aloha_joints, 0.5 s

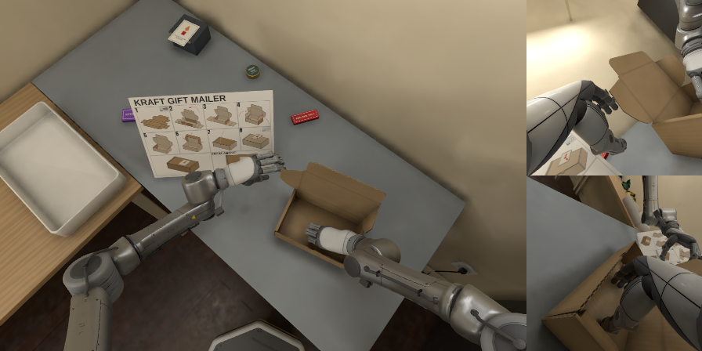R joints 86 25 -119 86 132 -1 -69, 623 22 20, 30 8 -95, -17 99 3, 70, tips 12 8 134, 25 94 136, 6 94 135, -11 94 131. L joints 26 48 -47 75 5 28 46, 716 250 134, 54 -55 -64, -45 46 -77, 59, tips 12 -13 134, 25 -88 136, 6 -89 136, -12 -89 131. Torso joints 836. Base. Camera 394 119 1026, 32 16 -93, 42 -91 -2
[0.455, 0.830, -0.818, 1.303, 0.090, 0.486, 0.811, 0.57, 0.012, -0.013, 0.134, 0.025, -0.088, 0.136, 0.006, -0.089, 0.136, -0.012, -0.089, 0.131, 1.492, 0.438, -2.085, 1.503, 2.310, -0.011, -1.200, 0.67, 0.012, 0.008, 0.134, 0.025, 0.094, 0.136, 0.006, 0.094, 0.135, -0.011, 0.094, 0.131, 0.836, 0.000, 0.000, 0.000]

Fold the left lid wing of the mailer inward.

[0.289, 0.818, -0.705, 1.531, 0.048, 0.319, 0.752, 0.57, 0.012, -0.014, 0.134, 0.024, -0.089, 0.136, 0.006, -0.089, 0.136, -0.012, -0.090, 0.131, 1.510, 0.399, -2.136, 1.480, 2.332, 0.013, -1.185, 0.67, 0.011, 0.008, 0.134, 0.025, 0.093, 0.137, 0.006, 0.094, 0.135, -0.011, 0.094, 0.131, 0.835, 0.000, 0.000, 0.000]
